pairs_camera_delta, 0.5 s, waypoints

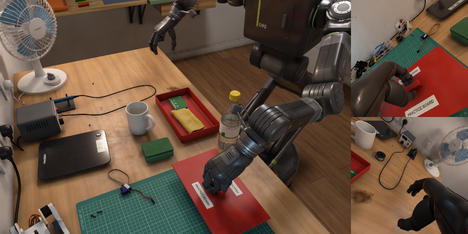R -49 -295 1195, -1 77 63, -91 25 -32, 66, tips 15 6 125, 24 87 126, 7 87 125, -10 40 66, -21 39 59. L 110 181 734, -2 78 63, 91 -24 33, 10, tips 16 -33 124, 23 -59 125, 7 -58 125, -9 -40 58, -21 -40 53. Base. Camera 677, 0 -77 -64

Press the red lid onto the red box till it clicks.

R: position x=+0 y=+0 z=+0 rotation rx=+0.1 ry=+0.0 rz=+0.0 grip=+1 thumb thumb_x=+0 thumb_y=+0 thumb_z=+0 index index_x=+0 index_y=+0 index_z=+0 middle middle_x=+0 middle_y=+0 middle_z=+0 ring ring_x=+0 ring_y=+0 ring_z=+0 little little_x=+0 little_y=+0 little_z=+0 | L: position x=-1 y=-16 z=-5 rotation rx=+0.1 ry=+0.1 rz=-0.1 grip=-10 thumb thumb_x=+3 thumb_y=-24 thumb_z=-9 index index_x=-1 index_y=+11 index_z=-4 middle middle_x=-1 middle_y=+12 middle_z=-5 ring ring_x=-1 ring_y=-2 ring_z=-1 little little_x=+0 little_y=-1 little_z=-1 | base forward=+0 left=+0 turn_left=+0.0
